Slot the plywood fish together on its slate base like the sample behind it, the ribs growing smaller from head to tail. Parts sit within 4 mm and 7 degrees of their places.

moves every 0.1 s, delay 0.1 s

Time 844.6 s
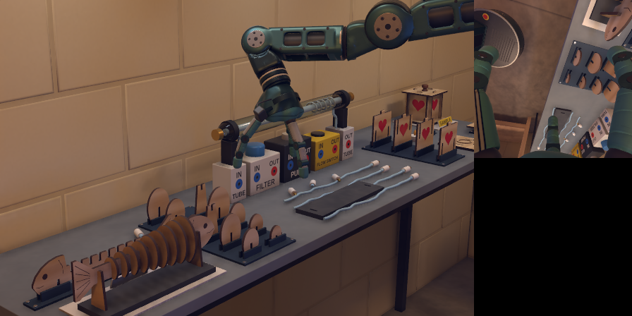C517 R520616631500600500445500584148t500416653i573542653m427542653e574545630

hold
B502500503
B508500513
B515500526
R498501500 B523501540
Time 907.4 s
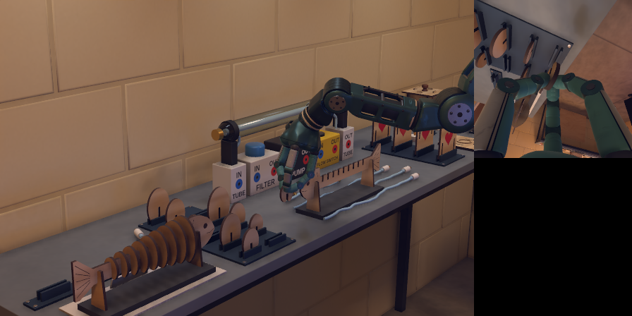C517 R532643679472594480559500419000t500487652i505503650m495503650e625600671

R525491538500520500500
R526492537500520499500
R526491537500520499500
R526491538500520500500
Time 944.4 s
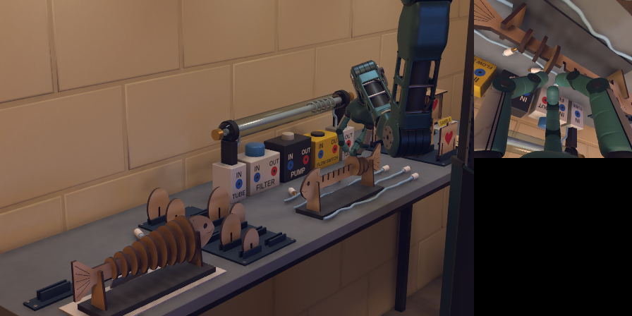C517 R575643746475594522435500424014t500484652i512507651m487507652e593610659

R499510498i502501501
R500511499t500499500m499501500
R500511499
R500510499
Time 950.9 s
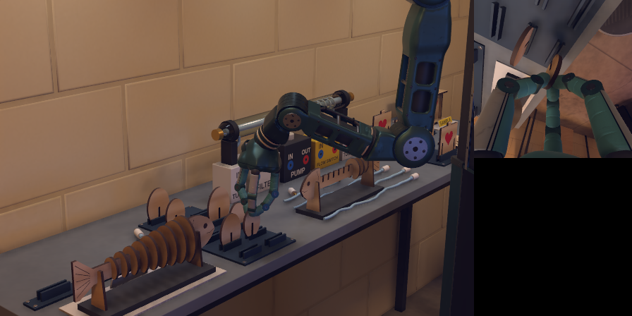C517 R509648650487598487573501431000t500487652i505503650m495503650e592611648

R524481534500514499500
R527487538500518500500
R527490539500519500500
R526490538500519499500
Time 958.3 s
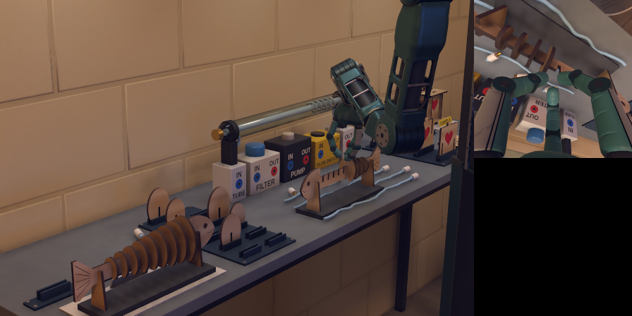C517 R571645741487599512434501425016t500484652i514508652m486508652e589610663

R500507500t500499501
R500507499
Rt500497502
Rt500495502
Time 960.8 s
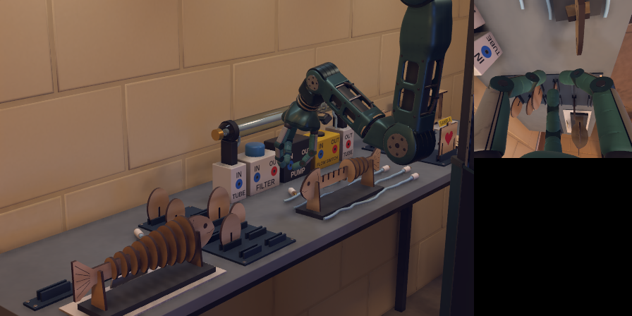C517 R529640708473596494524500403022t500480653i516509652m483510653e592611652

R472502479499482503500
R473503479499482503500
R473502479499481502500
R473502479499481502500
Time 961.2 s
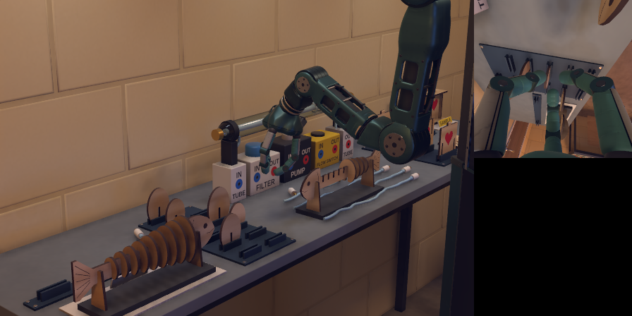C517 R518641700473595487546500411022t500480653i516509652m483510653e590611653

R472502479498481502500
R471504478498482502500
R470508478498484502500
R472514478499487502500
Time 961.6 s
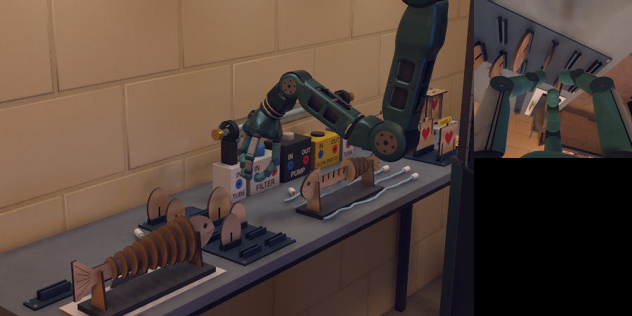C517 R506643691476595478568500426022t500480653i516509652m483510653e585610656

R482519485499492501500
R492520493500496501500
R499513499
hold
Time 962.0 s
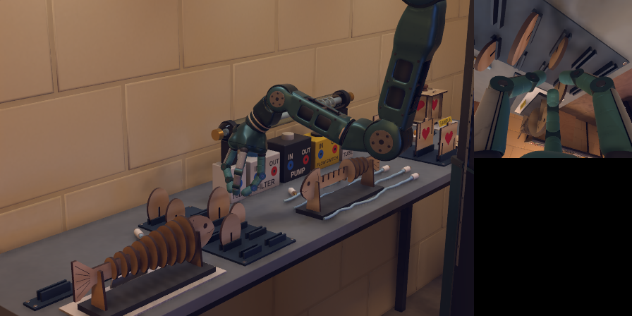C517 R500650685477594475575500434022t500480653i516509652m483510653e582610656

hold
hold
R500506500
R500512500
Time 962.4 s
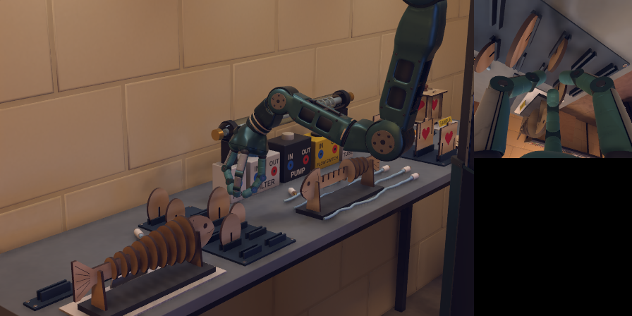C517 R500651686477594475575501434022t500480653i516509652m483510653e582610656

R500515500
R500515500t500503500i498499501m503498500
R500514500t500505500i496498501m505497500
R501512500t500505500i496498500
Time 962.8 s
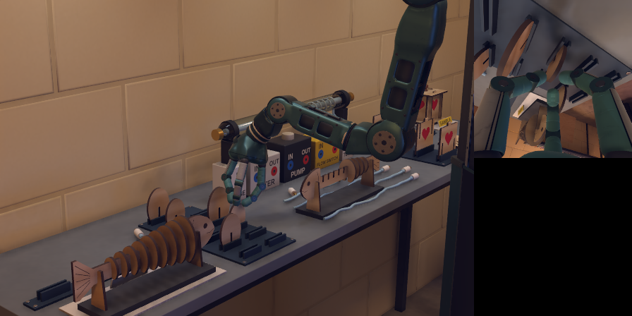C517 R500657686477594475575500434020t500482653i516509653m484509653e583610656

R501507500t500506500i495497500m505497500
R500503500t500505500i495497500m505497500
Rt500501500i495497500m505497500
Ri494497499m500500499
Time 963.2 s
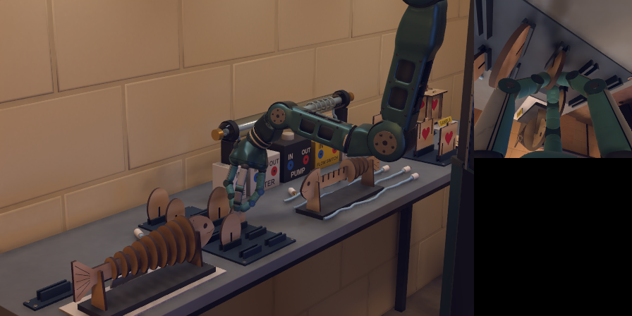C517 R500659686477594475575501434009t500486654i511506654m489506654e583610655

Ri493496499
Rt500510496i491495495m510494495
Rt500523487i477487482m526485482
Rt500533477i466480466m536479468
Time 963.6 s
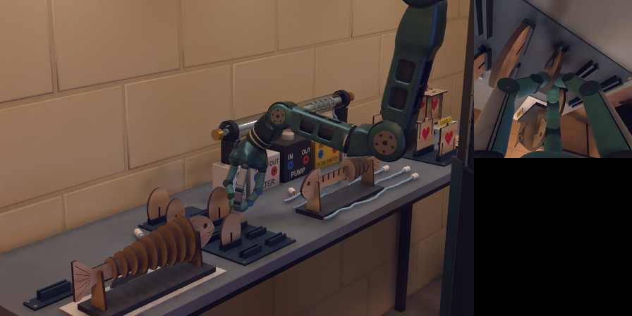C517 R500659686477594475575501434004t500486653i507504653m492504652e583610655

Rt500536474i465479463m535480466
Rt500535475i465480462m535480464
R500498500i465480463
R500489500
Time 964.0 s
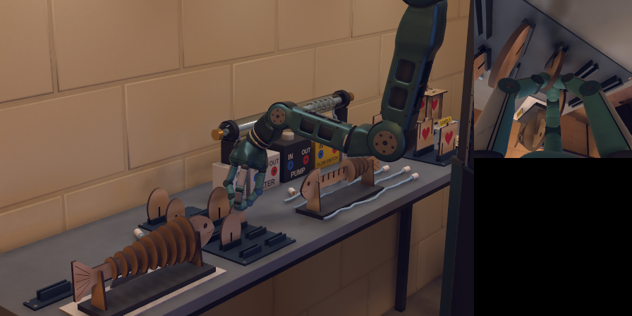C517 R500659686477594475575501434000t500487653i505503651m495503650e583610655

R500479500500501500500
R502469502500502500500
R507465505499505500500
R516467512499510500500
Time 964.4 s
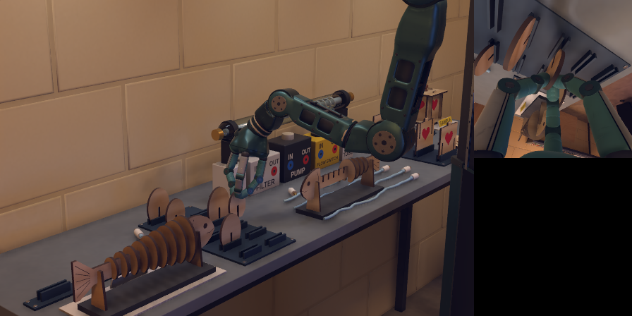C517 R501650686476594475574501432000t500487653i505503651m495503650e583610656

R524474518500515499500
R528481521500518499500
R529487522500519500500
R530490522500520500500
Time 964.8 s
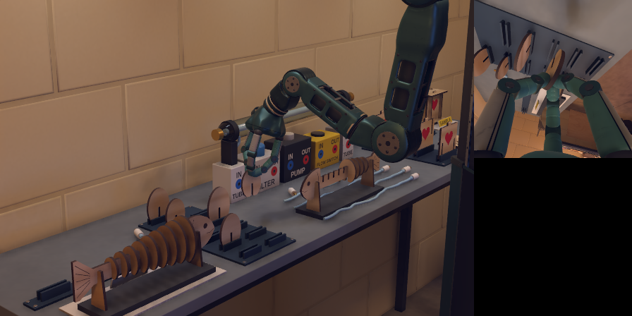C517 R510639694471594481557500418000t500487653i505503651m495503650e586610655

R529490522500520500500
R529490522500519500500
R529490522500519500500
R529490522500519500500
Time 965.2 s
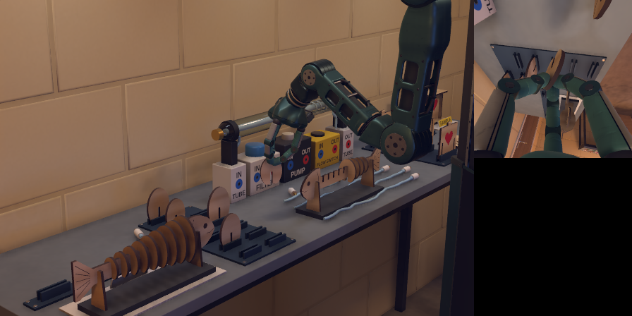C517 R523635703466594489532500405000t500487653i505503651m495503650e591611653

R529490522500519500500
R529490522500519499500
R529490522500520499500
R529490522500520500500
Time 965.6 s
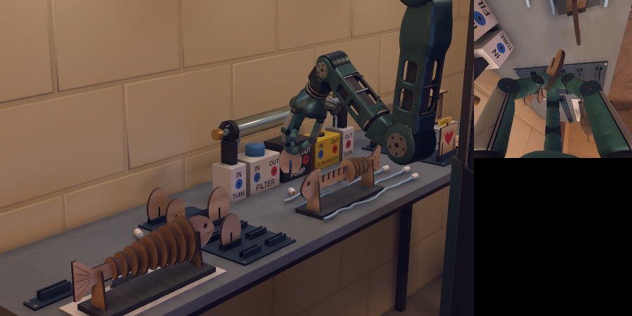C517 R537631714464593500500500400000t500487653i505503651m495503650e592611652

R528490522500519500500
R528490522500519500500
R529489522500520500500
R529490521500520500500
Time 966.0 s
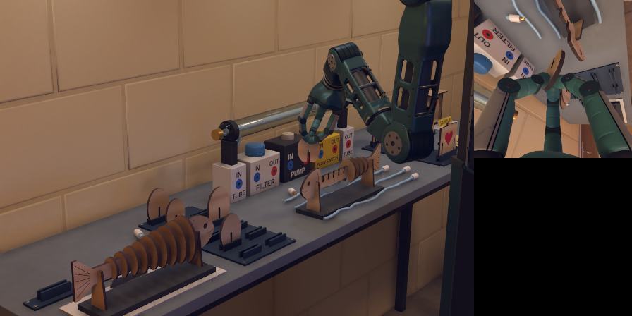C517 R547627722465593508476500403000t500487653i505503651m495503650e592611654

R528490521500519499500
R528490522501519499500
R529491523501519499500
R530499523500518500500
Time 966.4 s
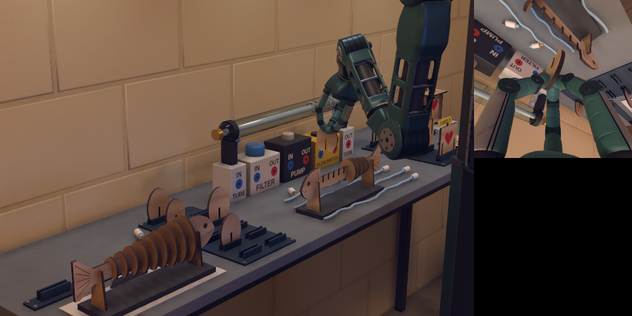C517 R559623731469593518450500414000t500487653i505503651m495503650e590611658

R528508521500515500500
R519519515500510500500
R509526507500505499500
R503526501
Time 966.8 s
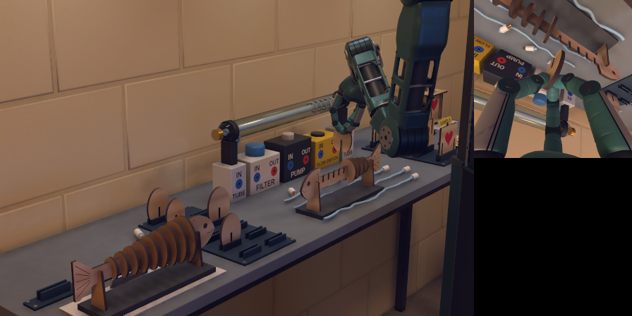C517 R569629739472593523434499425000t500487653i505503651m495503650e591610659

R500522499
R499513499
R500505500
hold
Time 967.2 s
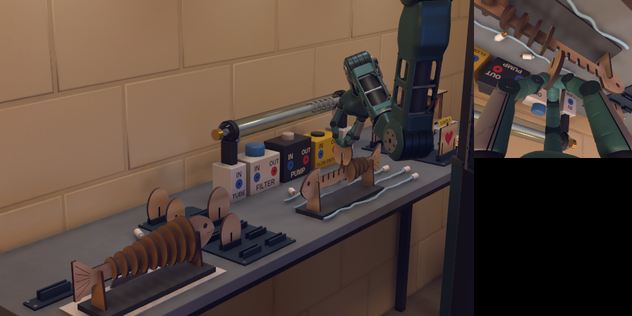C517 R569635739473593524434500425000t500487653i505503651m495503650e592611656

hold
hold
R500501500
R500502500501500500500
R500503500
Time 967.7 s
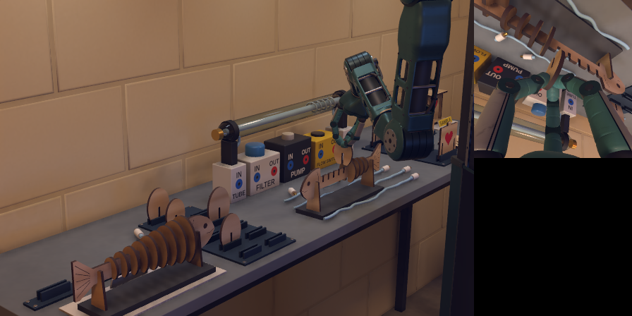C517 R569635739473593524434500425000t500487653i505503651m495503650e593611656

R500504500
R500505500
R500505500
R500505499
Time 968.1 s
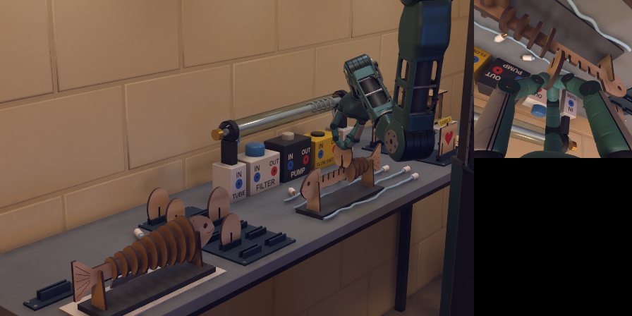C517 R569637739473593525434501425000t500487653i505503651m495503650e593611655

R500506499
R500506500
R500506500
R500507499
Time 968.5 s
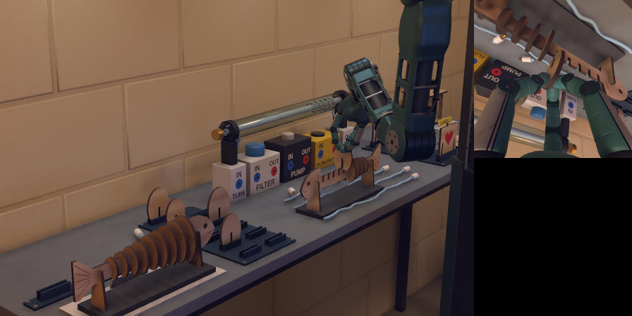C517 R569639739473593525434501425000t500487653i505503651m495503650e593611654

R500508499
R500508500
R500508500
R500508500
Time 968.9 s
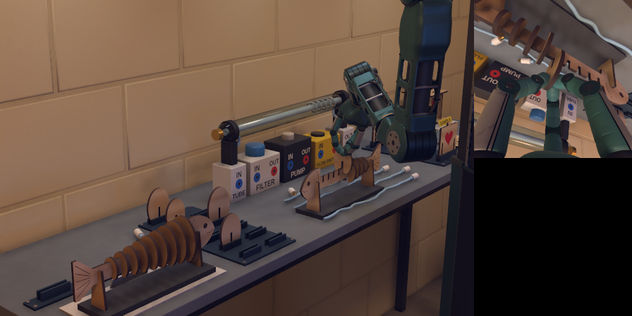C517 R569641739473593525434501425000t500487653i505503651m495503650e594611653

R500508499
R500508500
R500508500
R500508500
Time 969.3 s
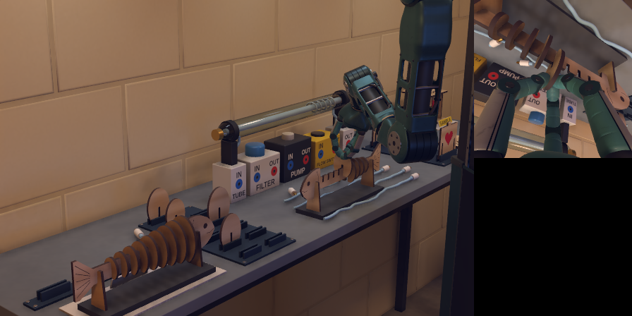C517 R569644739473593525434501425000t500487653i505503651m495503650e594611652

R500508500
R500508499
R500508499
hold
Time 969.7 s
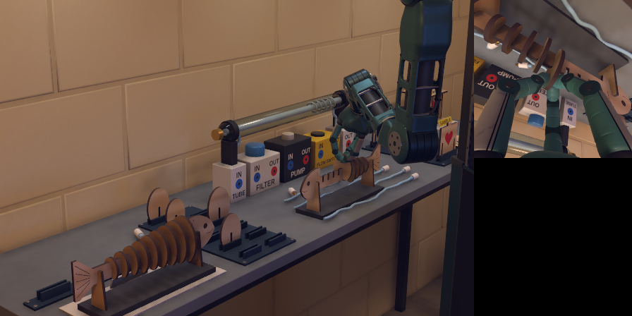C517 R569646739473593525434501425000t500487653i505503651m495503650e594611651

hold
hold
R500501500t500527483i472484474m528484475
R500500500t500510495i489494493m511494493
Rt500499500i501500500m499500500
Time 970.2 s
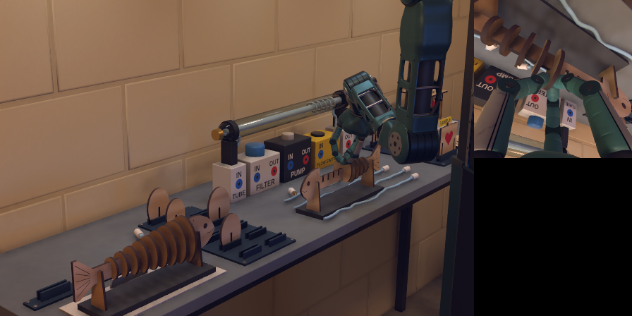C517 R569647739473593525434501425000t500487653i505503651m495503650e594611651

R500499500t500499500
R500499500t500499500i501501500m499501500
R500497500t500499499i501501499m499501499
R500491500t500497499i505503500m495503500
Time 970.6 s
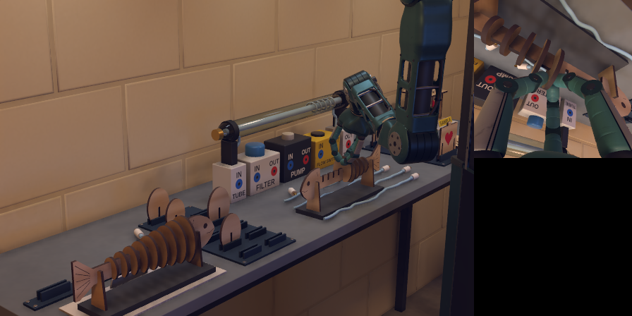C517 R569646739473593524434501425006t500484654i508504652m493504651e594611651

R500486500t500497499i506504500m493504501
R500486500
R499490499t500501500
R496495496t500502500
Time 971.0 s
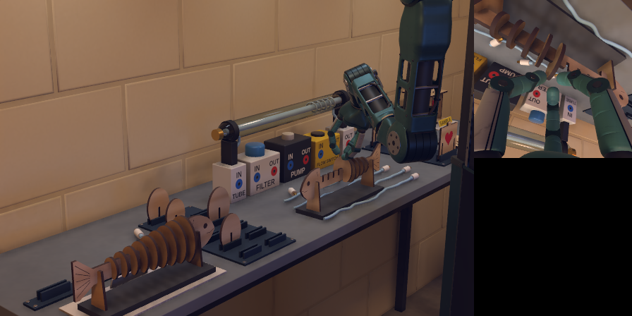C517 R570641739473593525434501425017t500481652i513508652m486508652e594611653

R493499492
R495505493
R498509496
R500511498i501500500
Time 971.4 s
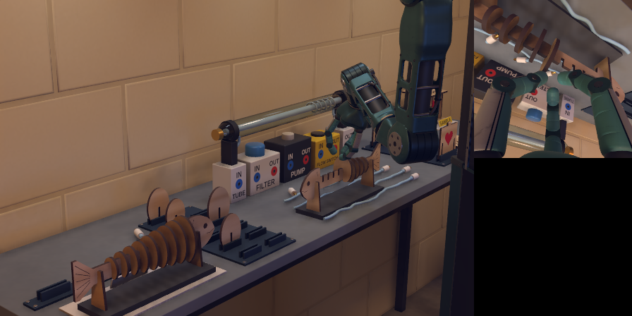C517 R568642736473593525434501425017t500483652i514508652m485508652e594611651

R500512499
R500511500
R500510499
Rt500497502
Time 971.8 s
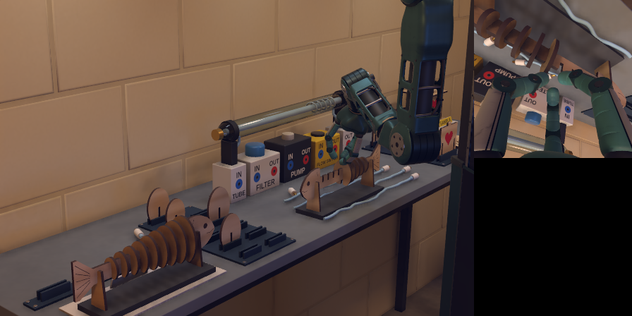C517 R568644736473593526434502425016t500485651i515508652m485508652e595611650

hold
Rt500496503
Rt500495503
R499506499t500492503i502501500m498501500
R498497498t500491503
R495488497498499500500t500491503
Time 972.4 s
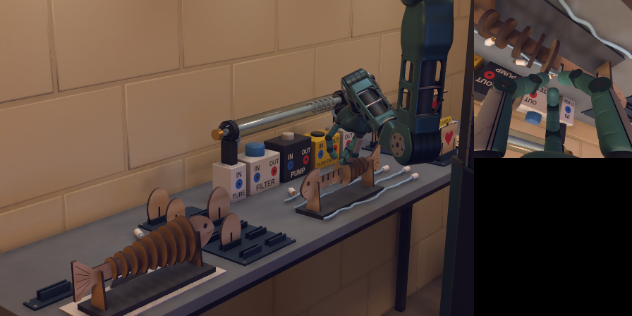C517 R568644736473593526434502425017t500485651i515509652m485509652e595611650

R481484492499495500500
R467486484500491500500t500502499
R460493479500487500500t500504498
R459499478499483500500
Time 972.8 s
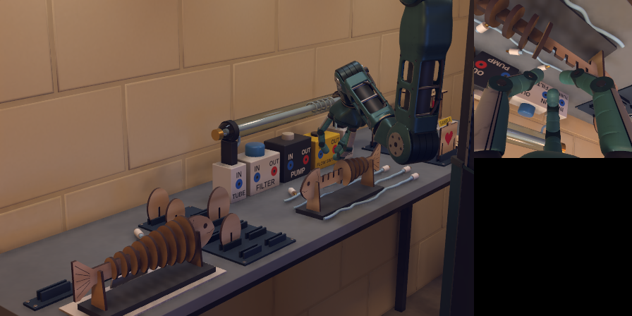C517 R558639731472593523441502419024t500478654i516510652m484509652e594611651

R460502478499481500500
R461502480500481500500
R461502480500481501500
R461502480499480501500
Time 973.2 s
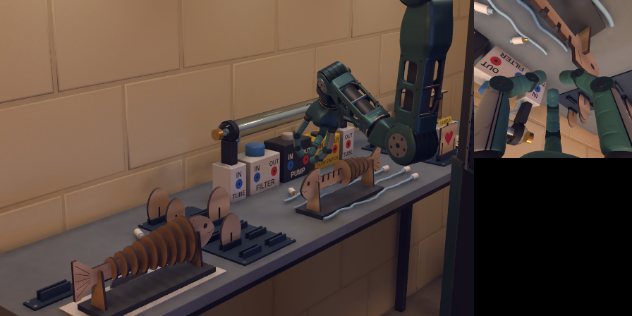C517 R541639722467594514464502407022t500480652i516510652m484509652e593611651

R462502480499480500500
R461502480500481500500
R461502480500481500500
R461502480499481500500
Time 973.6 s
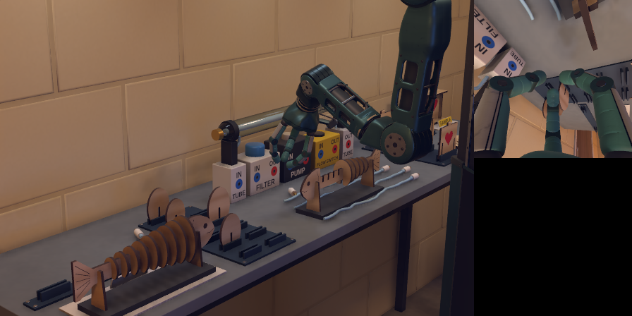C517 R527640715465594505488501401022t500480652i516510652m484509652e590611653

R461502481499480501500
R461502481500480501500
R461502480500481500500
R461501480500481500500
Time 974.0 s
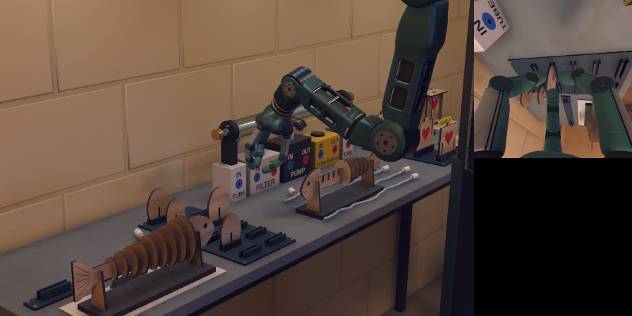C517 R511641707465594495516501401022t500480652i516510652m484509652e584610656

R460502481500481500500
R460502482500481500500
R459502484499481500500
R459502485499481500500
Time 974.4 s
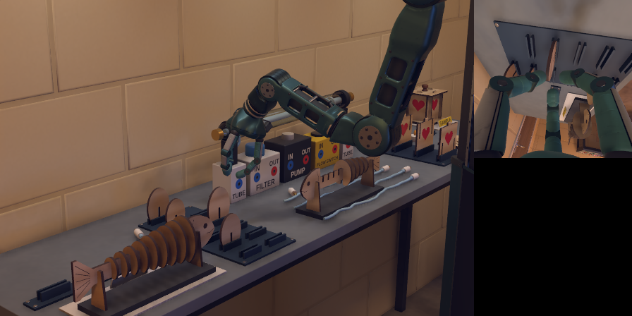C517 R494642698469594486543500410022t500480652i517510652m484509652e575608660

R458502486500481500500
R457502487500481501500
R453503487500484501500
R454505488500488501500
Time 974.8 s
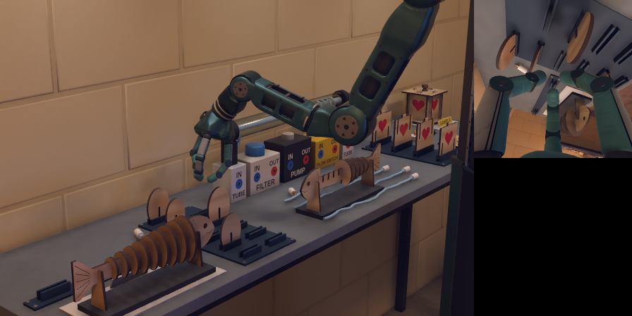C517 R474643692475594476568500427022t500480652i517510652m484509652e557600666

R467511491500493500500
R484517496500497500500
R496513499
R501505500
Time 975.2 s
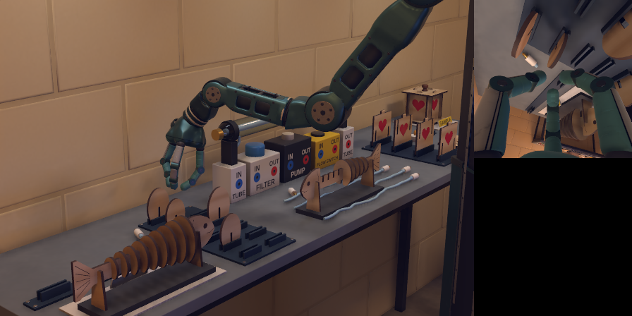C517 R462649688478594474575499434022t500480652i517510652m484509652e550596667

hold
hold
R500506501
R500512501
